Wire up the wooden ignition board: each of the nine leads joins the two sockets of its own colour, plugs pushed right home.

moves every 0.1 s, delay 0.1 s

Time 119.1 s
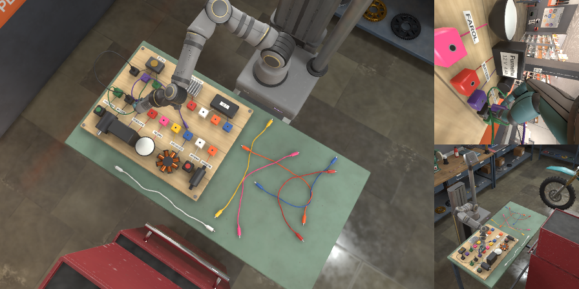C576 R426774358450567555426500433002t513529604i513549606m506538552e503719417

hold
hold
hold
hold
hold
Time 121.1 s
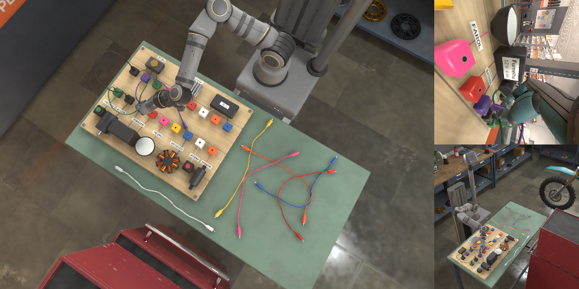C576 R428777356447568551426494433002t513529605i513549606m506538552e504719418

R495500501
R493500502e499504502
R493500502
hold
Ri501490497
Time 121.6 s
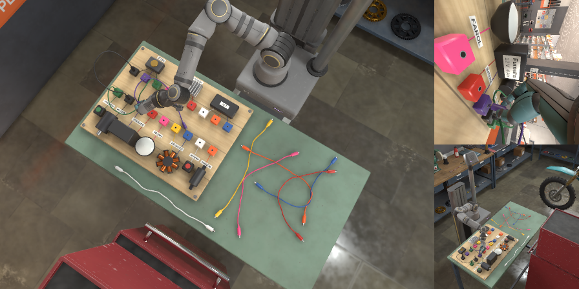C576 R427777357448568551426494433002t513529605i513549606m506538552e503720419

hold
hold
hold
R500499500501501505500
R500499500502501509500
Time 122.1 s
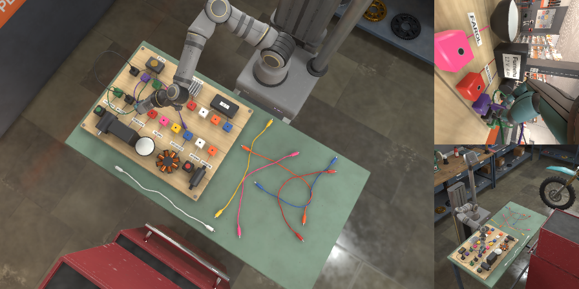C576 R426777357448568551426494433002t514530604i513550606m506538552e503721419

R501500499502501509500
R501503499
R501504500
R500505500500499501500
R501505501500493500500
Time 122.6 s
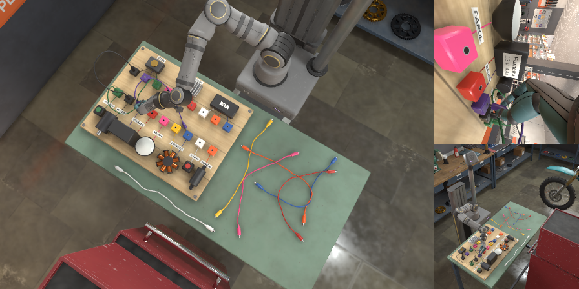C576 R426778358443562553426489433002t514530604i513550606m506538552e503721418

R501505502500485500500e508501520
R502505504500479499500t501512496i502486495e513500528
R502506505500476499500t502514495i503484494e515501531
R501506504500474499500t502516494i503482493e516500530
R501506504500474499500t503517494i504480492e516500527
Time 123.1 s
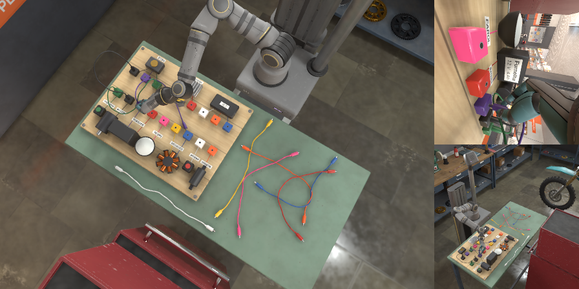C576 R426779358434562542440489421001t512530604i513550606m506538552e506721424

R500506505500475500500t503519492i504478490e515501524
R500505504500478500500t504519492i504477490e512502519
R500504502500491499500e505503509
R499504499500506499500t504519492
R499503497500517499500
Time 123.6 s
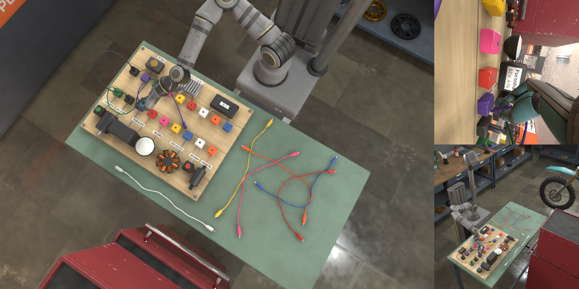C576 R426780359424562520466489407000t510531604i515549606m506538552e511721433

R499503496500523499500
R499503496500525500500i502477490e483504475
R499503497500526500500e482505471
R499503497500526500500
R499503498500524499500
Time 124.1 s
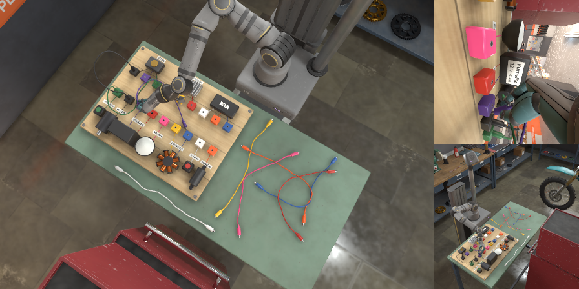C576 R426780358432562539442488419000t506531603i515548606m506538552e506722426

R500503499500511499500e493504487
R501502500500497499500
R501502502500491499500
hold
hold
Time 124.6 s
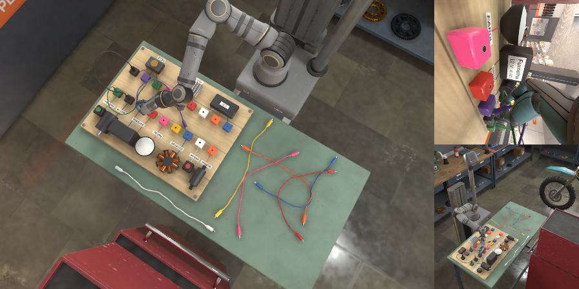C576 R426780358438562548433489427000t506531603i514548606m506538552e504722421

hold
hold
hold
hold
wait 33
R500497500
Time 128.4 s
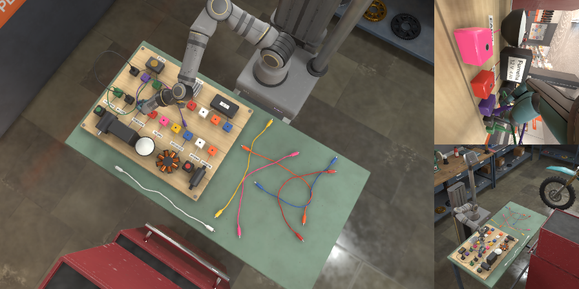C576 R426780358436562546435489425000t506531603i514548606m506538552e504722422

R500492500
R500483500e504492502
R500473500499500499500t508517494i502480491e507487503
R502462498497500495500t507511497i501486495e511481505
R507456494493500491500t507509498i500488496e515477505
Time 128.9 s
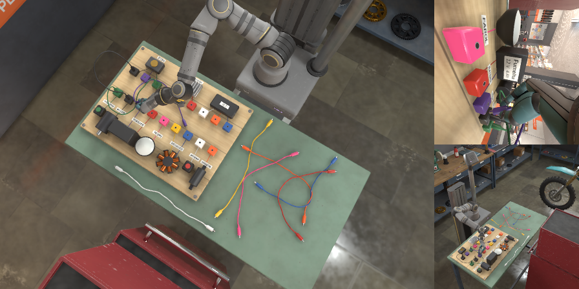C576 R427776358437563546435489425000t506531603i515548606m506538552e506720423

R522460485490500486500e514478504
R538471474487500483500t505511497e511483502
R550483466487500481500t502512497e506490500
R555492463486500481500t501513496e502495498
R557496461486499481500t501515495i503485494m500500501e499499497
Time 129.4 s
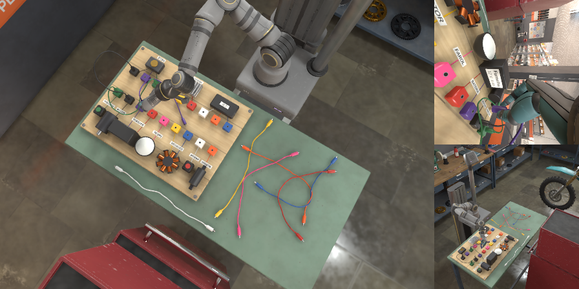C576 R436763351449578536433490427002t510528605i513548606m506538552e510712424

R557498462486499481500t501517494i503483493e497502497
R558499461486499480500t502519493i503481492e495504495
R558499461486499480500t503521492i503480491e494506494
R557499461486500480500t505522491i504478489e492507493
R557499462486500480500
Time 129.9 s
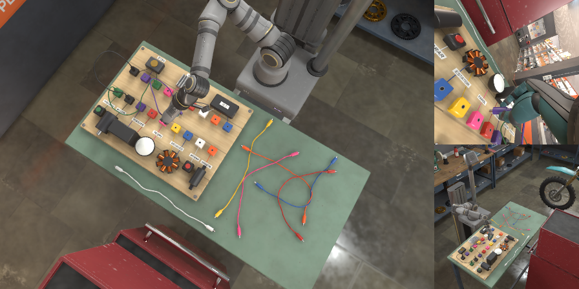C576 R459763335471594518432493427001t506529604i513547606m506538553e509713423

R557499462485499481500t508521492i504479490
R557500462485499481500i503481491
R557500462485499481500t513518495i502485493
R557500462485499480500t515519494i502486493e488513485
R557500462485499481500e487515484
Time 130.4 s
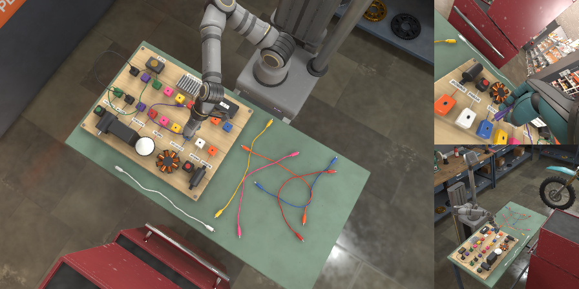C576 R482763319496600498431496428000t498532602i515539603m506538553e506715419

R557500462485499481500
R557501462485498481500
R557501462485498481500
R557501462485498481500
R557501462485499481500e490514473
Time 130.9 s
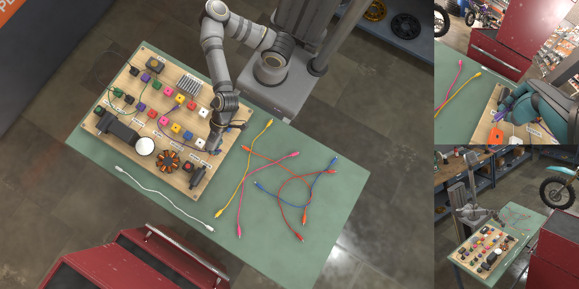C576 R505763302521595478431498427000t498532602i516537603m506538553e501720411

R557501462485499481500e490517470
R557503462484499481500e490521468
R552514465484499481500e490528469
R545526470484498481500e490540474
R532542480485498482500e491556485
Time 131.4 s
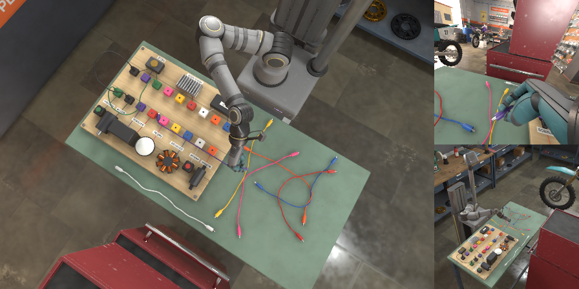C576 R528764286544580459432500427000t498533601i516539603m506538553e497727400

R518554489486498484500
R506555497489499487500t506507498
R502550500492499491500i501496498
R501541501e504543507
R500532501498500498500t506507497
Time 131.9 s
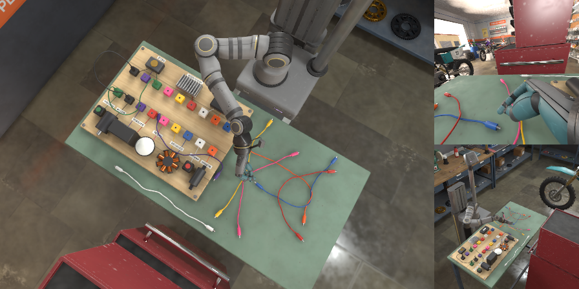C576 R536782281559561447433500425000t508544600i516531599m506538553e494749398

R499525501i501495497
R499518500t506504498i501498499m500500499
R499512500t505498501i500505501m500499501
R500506500500500500500t504486505i498518504m500498506
Rt504479505i498525504m499499506
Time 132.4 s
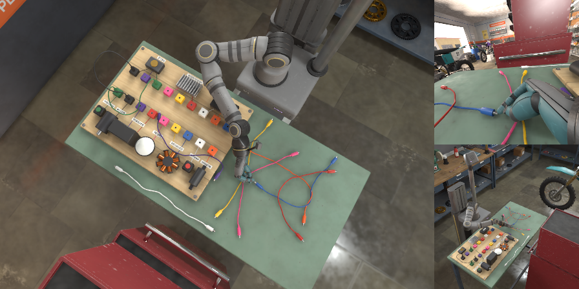C576 R536792281560559446433500425000t508543600i516532600m506538553e496759399

Rt503478505i498525505m499499507
Rm500500505
Rt502485503m500500502
Rt501492501m500500501
R500499499t501492500i499503501m500500501
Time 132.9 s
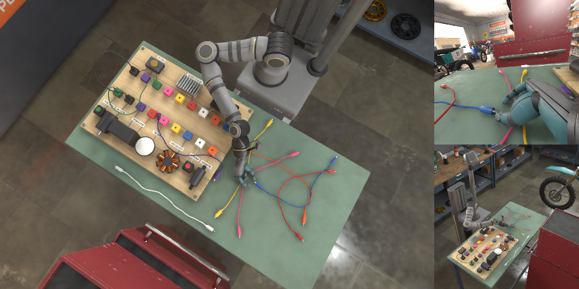C576 R536792281560559446433500425011t512523605i514557604m505536562e496759399

R500495499t501494499
R499489499t500498499
R499480500500500501500t500502499i499500500
R499471500501500502500t500503500e496476498
R500459499504500505500e495460494
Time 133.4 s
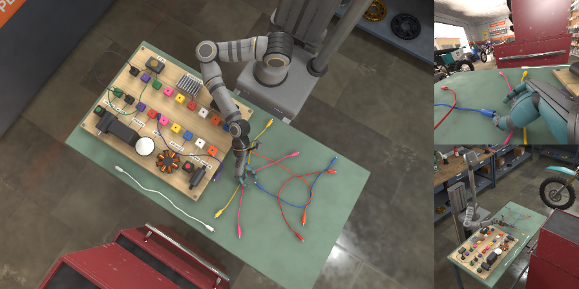C576 R536790281560559446433500425019t513517604i513560605m505536562e495757399

R500450499506500507500
R501449499508500509500
R502454499507500508500e504447488
R502467499505500506500e504464493
R502480499e503481496
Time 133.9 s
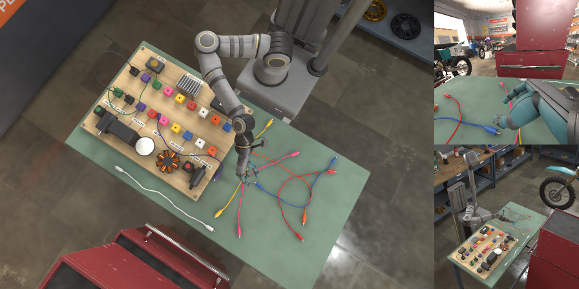C576 R536773281555568451433500426016t513519605i513560605m505536562e494738396

Re501493499
hold
R499499500
hold
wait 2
R498496501
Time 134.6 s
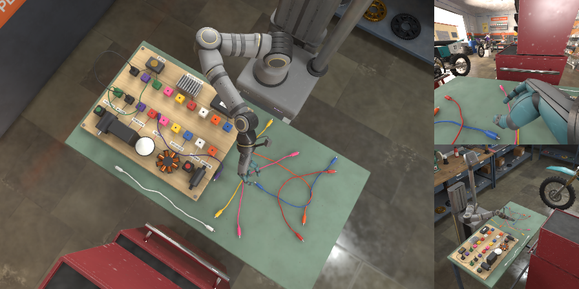C576 R536768280553571453433500425016t513519605i513560605m505536562e495733395

R497492503
R494485505
R492479507
R488471510e504487515
R487469511e504489516
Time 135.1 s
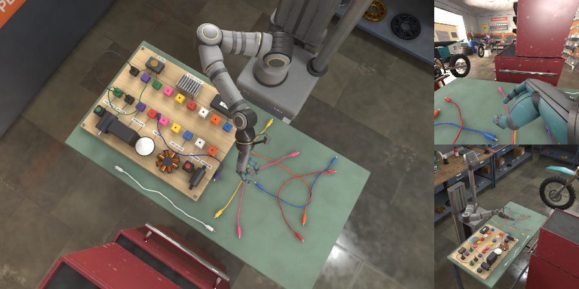C576 R534763282553571453433500426016t513519605i513560605m505536562e496731397

R493484505
R502506498
R509523492
R512529490
R511525491
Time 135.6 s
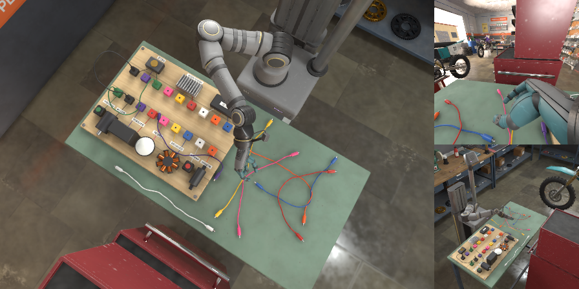C576 R534762283553571453433500425016t513519605i513560605m505536562e496729399

R508518493
R505511496
hold
hold
hold
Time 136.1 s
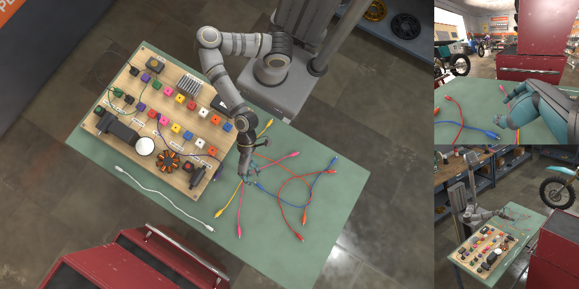C576 R536768280553570453433500425016t513519605i513560605m505536562e495731395

hold
R498496501e500500502
R496491503e500498506
R492484505e502492509
R490478507e502489514
R487475508501505500500e503487514
R485476509501510500500
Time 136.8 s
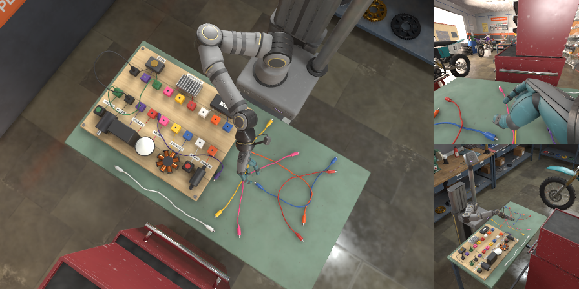C576 R535764282553571453433500425016t513519605i513560605m505536562e496730397

R484480509501516501500
R484484507501520501500
R484488506501523501500
R484491505501524501500
R483493504500524501500e504487492
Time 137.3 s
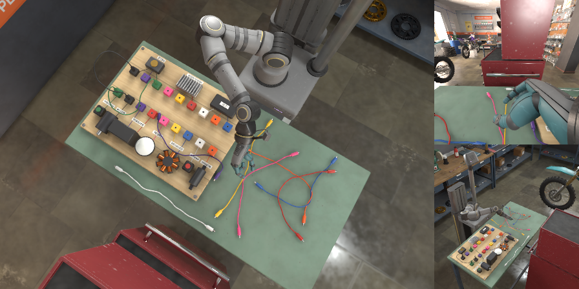C576 R528756285542572444420500440016t513519605i513560605m505536562e498724400

R482495504500524501500e504489489
R482497503501524500500
R482499503501525500500
R482500502501525500500
R482502502501525501500
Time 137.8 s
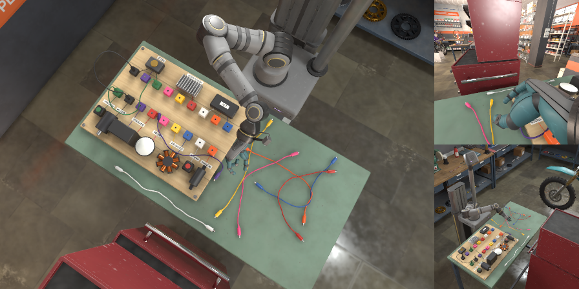C576 R521755286521572434405500470016t513519605i513560605m505536562e499719396

R483503502501524501500
R483505502501524501500
R483507501501524500500e508493474
R484509501501525500500e507496472
R485510501501525500500e507499470
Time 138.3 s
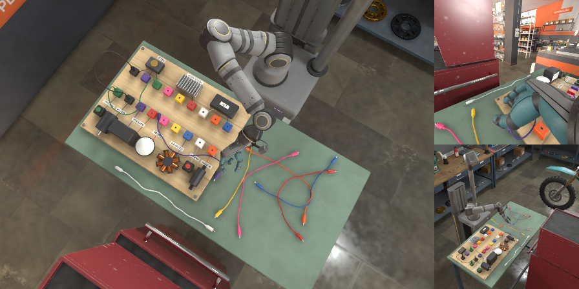C576 R513756287498573432400500503016t513519605i513560605m505536562e502714388

R487512501501525500500
R488513501501524500500
R489515500501524500500
R490516500502524500500e513501469
R491517500502524500500e516497469
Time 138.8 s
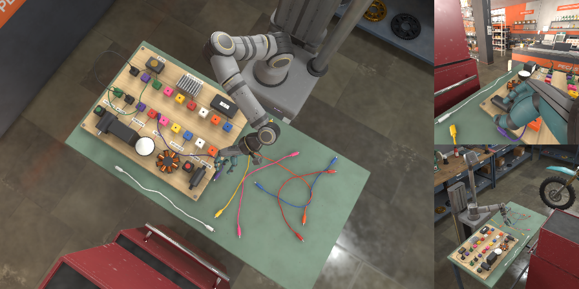C576 R507761288476574437407500536016t513519605i513560605m505536562e505714376

R492515500501521500500e518494473
R494512500501518500500e517492478
R496507500500512500500e512494486
hold
hold
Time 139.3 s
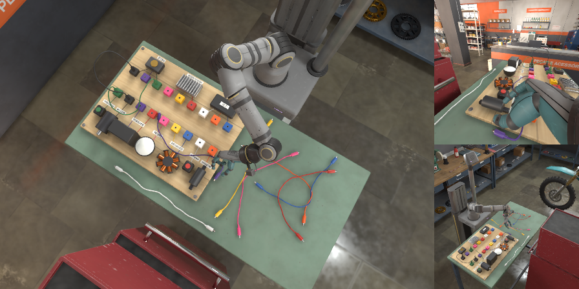C576 R504767288460575447420500560016t513519605i513560605m505536562e511712366

hold
hold
R500514500499499500500t500504500i500496500
R501528500498499501500
R502544500496498502500t500501500i500500501
R503552500496498503500t500506499i501495499m500500499
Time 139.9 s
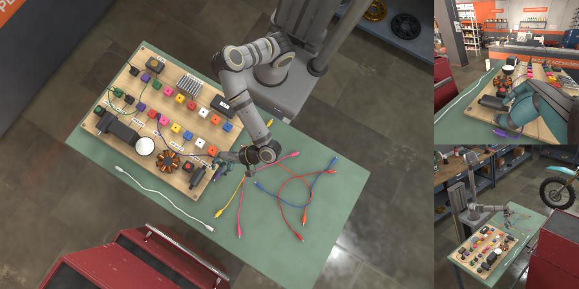C576 R504770288459574447421500561012t513522605i513557605m505536562e511713364

R503551501t500501500i500499500m500501500e497525485
R502544501498499502500t500505499i500494499m500500499
R501533501t499498500i499501500m500500501
R501523500t500498500
R500514500
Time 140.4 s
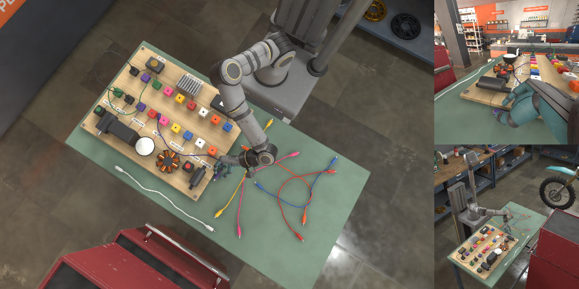C576 R505788288458571443420500560007t513525604i513553605m505537562e510721359

R500507500
R501503499i500503501
R503502498
R504501497i499505501
R505501497i499504501
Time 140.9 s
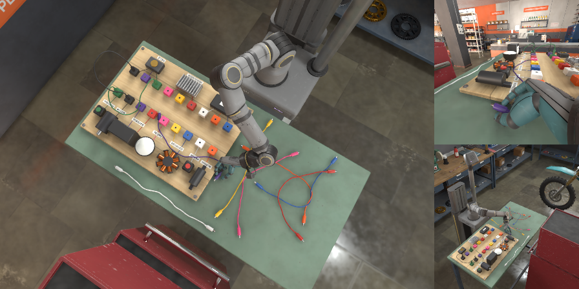C576 R506791287457570443420499559010t513523604i513554605m505536563e511723357

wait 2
R501500499
Ri499499500
Ri499498500
Ri499497500
hold
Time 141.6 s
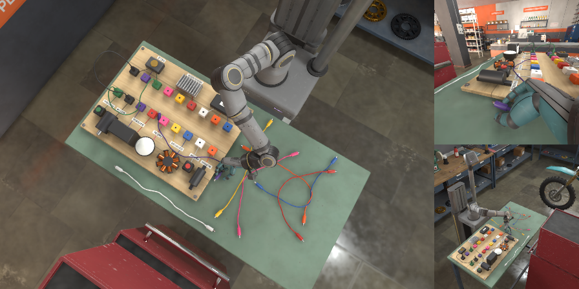C576 R507791287457570443420499560012t513523604i512559606m505537563e511723356

Ri500496499
hold
Ri501500499
Ri500501500
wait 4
R499500499502495498500
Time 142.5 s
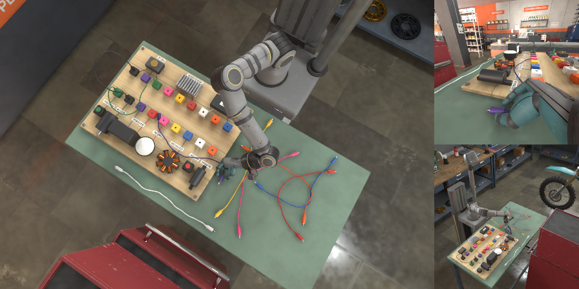C576 R507792286458571443420500560011t513523604i513556605m505537563e511723356

R499500499505490497500
R499500498507486495500
R499500499507485495500
R500500499505489496500
hold
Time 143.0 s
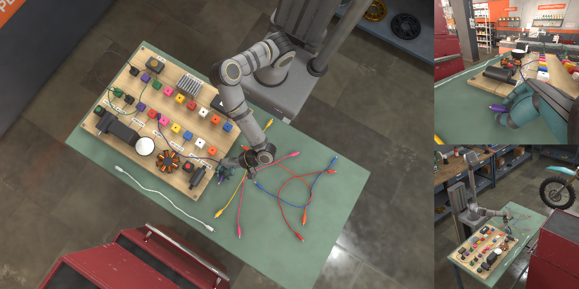C576 R507792286469576443412500548011t513523604i513556605m505537563e510721360

R500500500
hold
R499500500
Rt500502500i500497500
Rt500504500i501495500
Ri501495500
Rt500504500i501494500
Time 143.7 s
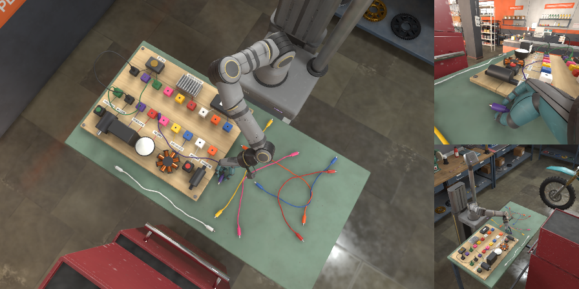C576 R507792286472578443410501545008t513524604i513554606m505537563e509720361

Rt500503500i500495500
Rt500501500
Rt500503499i500496498m500500499
Rt500507498i501492497m500500497
Rt501510497i502491496
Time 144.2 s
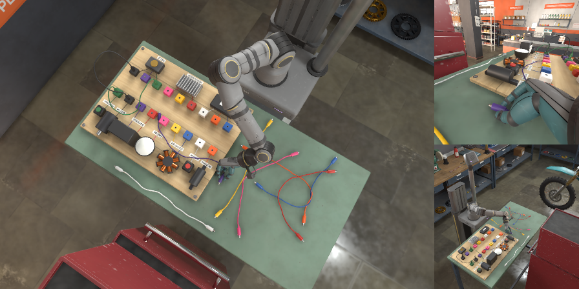C576 R507792286472578443411501545004t513526604i513549606m505537563e509720361

Rm500500497
Rt501511497m500500497
hold
Rt501510497m500500497
hold
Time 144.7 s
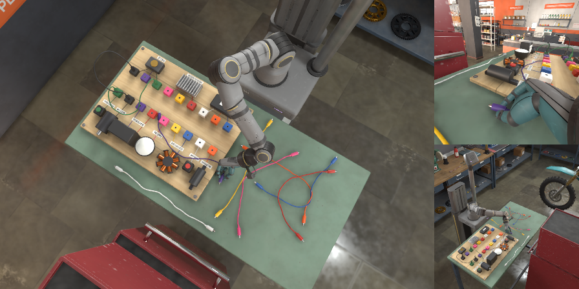C576 R507792286472578443411501545002t512528604i514548605m505537558e509720361

hold
Rt502515495i502486495m500500498
Rt503519493i503482493m500500498
Ri503482492m500500498
Ri504481492m500501498
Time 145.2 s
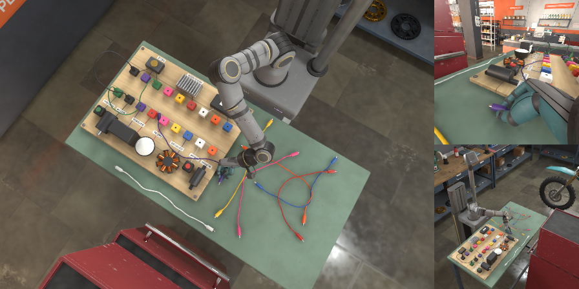C576 R507792286472578443411501545001t512528604i513548605m505537555e509720361

Rt503519492
hold
hold
R500495500
R500490500e499497504
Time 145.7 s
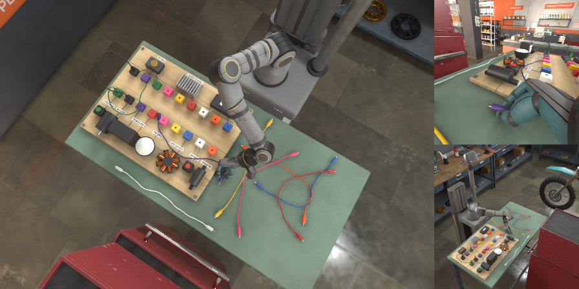C576 R507792286472578443411501545002t513529604i513548605m506538553e509720361

R499480501e499492508
R498471502502499500500e499487512
R494458504505497498500e499478521
R490449507509494497500e499472529
R485439511512492495500e499469537
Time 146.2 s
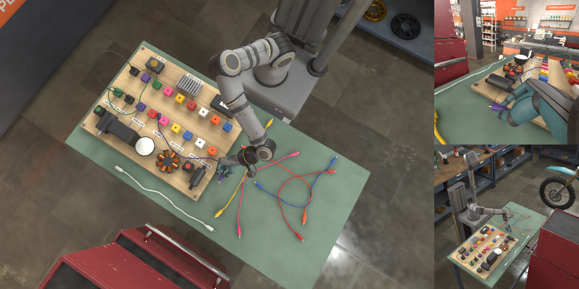C576 R507782286474579445410500543002t513529604i513548605m506538553e509717365

R482433514514490495500e501470540
R480430516515490494500e503473539
R479429516516490495500e505477535
R479429516516490495500e506481528
R479429516516489496500e507484521
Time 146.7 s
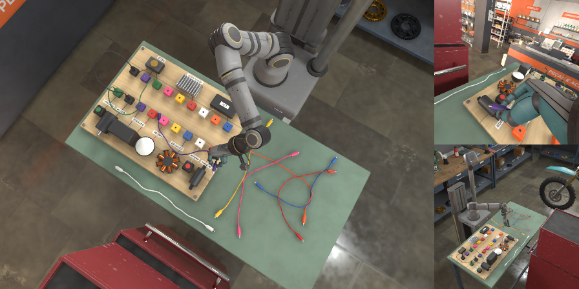C576 R500756293486590459405500532002t513529604i513548605m506538553e510705379

R479429517516489496500e508486514
R479429517517489497500
R479429516517489497500
R479430516517489498500e519483494
R481430516517489498500e527478490
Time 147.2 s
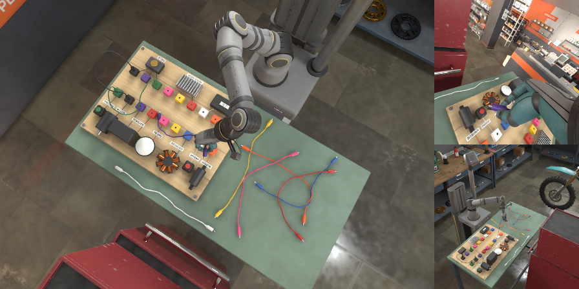C576 R492728300496598479402500518002t513529604i513548605m506538553e513699385

R486430517517489499500e535475485
R499432517517489499500e541475482
R516437517517489500500e544478480
R538451515516489500500e545480485
R556467512516489501500e545481491
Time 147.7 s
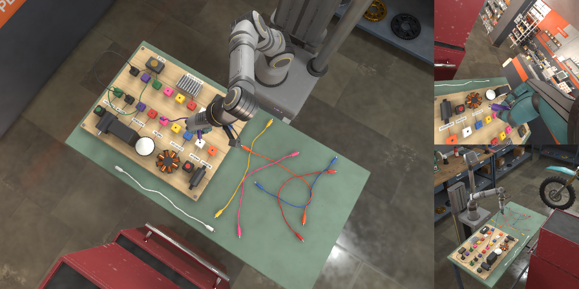C576 R491702307500600502400500503002t513529604i513548605m506538553e526691379

R567483510516489501500e544482498
R569497510517490502500e543483504
R553515516517490502500e542483517
R530532523517490503500
R500545529517490502500
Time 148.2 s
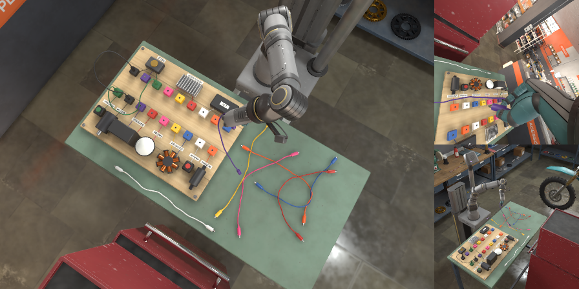C576 R515699312496597524401499488002t513529604i513548605m506538553e544683378

R477552531517490503500
R463554531516490503500
R457553531516490504500
R453549532516490504500
R450545533516490505500
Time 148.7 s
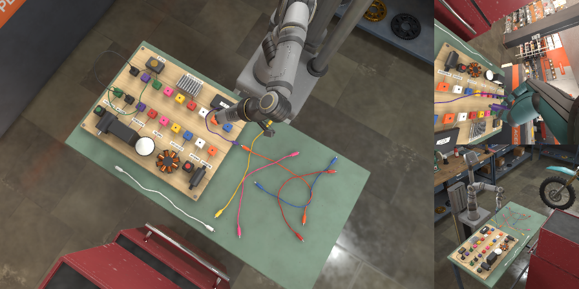C576 R506718325488589545403499474001t513529604i513548605m506538553e559679387

R446539534515489505500
R444533535515489506500
R442527536515489506500
R441523537515490507500
R439520537512492506500
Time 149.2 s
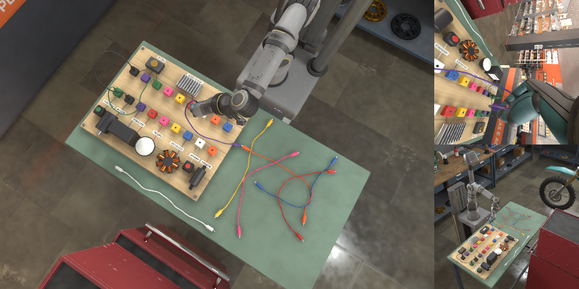C576 R485732339474576560408500461001t513529604i513548605m506538553e561679389

R438519537508494504500
R437518538504496503500t502519493i504480491
R437518538
R436518536501499501500
R435519531
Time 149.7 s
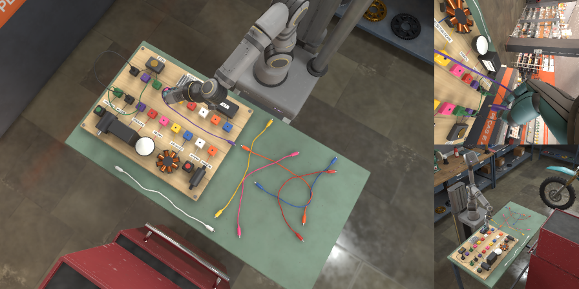C576 R460740355467569565411500454002t512528604i513548605m506538553e553680389

R433521519e443514506
R433524505e435522504
R439532490e432529499
R448541482
R464551482
